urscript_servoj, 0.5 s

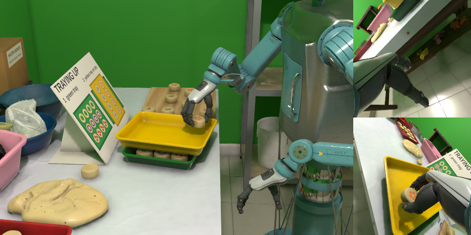R joints 41 13 -51 119 16 -95 34, 441 -7 878, 1 0 -100, 90 44 1, 41, tips 15 19 124, 21 75 125, 4 75 125. L joints -31 28 -14 129 -9 -52 36, 275 240 695, 0 0 -100, -100 0 0, 96, tips 15 12 123, 21 -106 124, 4 -106 125. Torso joints 276. Base. Camera 560 1309 1449, -3 -92 -39, -100 4 -1
servoj([0.7162, 0.2246, -0.8860, 2.0806, 0.2775, -1.6592, 0.6009]) # right
rq_move(146) # right
set_thumb([0.015, 0.019, 0.124]) # right
set_index([0.021, 0.075, 0.125]) # right
set_middle([0.004, 0.075, 0.125]) # right
servoj([-0.5339, 0.4902, -0.2385, 2.2587, -0.1550, -0.9065, 0.6242]) # left
rq_move(0) # left
set_thumb([0.015, 0.012, 0.123]) # left
set_index([0.021, -0.106, 0.124]) # left
set_middle([0.004, -0.106, 0.125]) # left
set_torso([0.276])
set_base([0.000, 0.000, 0.0000])

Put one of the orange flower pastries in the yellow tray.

servoj([0.6534, 0.2523, -0.9156, 2.0355, 0.2303, -1.5512, 0.5981]) # right
rq_move(185) # right
set_thumb([0.015, 0.026, 0.122]) # right
set_index([0.021, 0.070, 0.124]) # right
set_middle([0.004, 0.072, 0.124]) # right
set_base([0.000, 0.000, -0.0003])
